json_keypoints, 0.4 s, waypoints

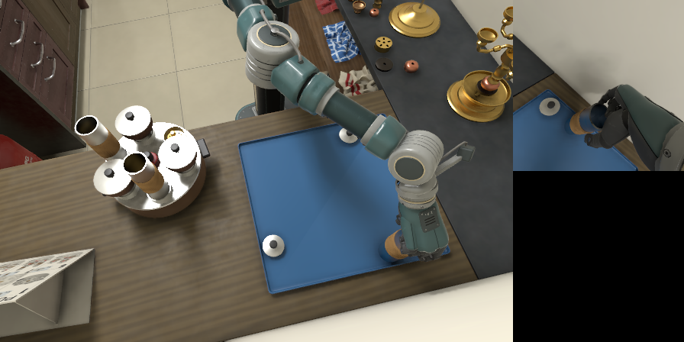R 797 -49 152, -1 0 -100, 100 0 -1, 43, tips 15 7 124, 15 86 125, 6 43 74, -10 40 66, -22 40 59. Base. Camera 825 -373 811, -41 12 -90, 37 93 -5
{"arm": {"points": [797.7, -48.9, 272.0, 765.1, -49.0, 152.3, 828.4, -48.9, 151.8], "thumb": [15.3, 6.6, 124.5], "index": [15.1, 86.4, 125.4], "middle": [6.1, 43.3, 74.3], "ring": [-9.8, 39.9, 65.6], "little": [-21.7, 39.6, 59.0]}, "base": [0.0, 0.0, 0.000]}

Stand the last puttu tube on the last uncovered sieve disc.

{"arm": {"points": [798.1, -48.9, 270.5, 768.8, -49.0, 150.7, 825.5, -48.9, 150.3], "thumb": [15.3, 10.6, 124.5], "index": [15.1, 81.4, 125.4], "middle": [6.1, 43.3, 74.4], "ring": [-9.8, 39.8, 65.6], "little": [-21.6, 39.6, 59.1]}}
